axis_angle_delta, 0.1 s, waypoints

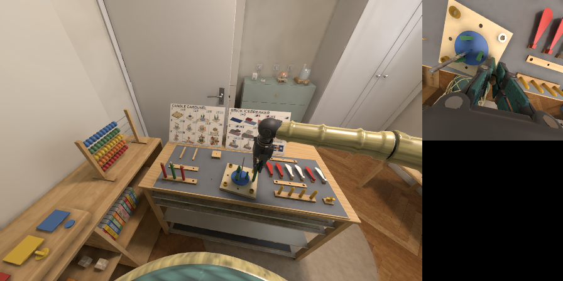R 663 -65 158, 0 0 -100, 12 -99 0, 10. Base. Camera 133 24 700, 76 22 -61, 28 -96 0

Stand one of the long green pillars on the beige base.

position: 0.0 0.0 -1.2; rotation: -0.17 -0.15 -0.97 0.6; gripper: 0.7
base: 0.0 0.0 0.1
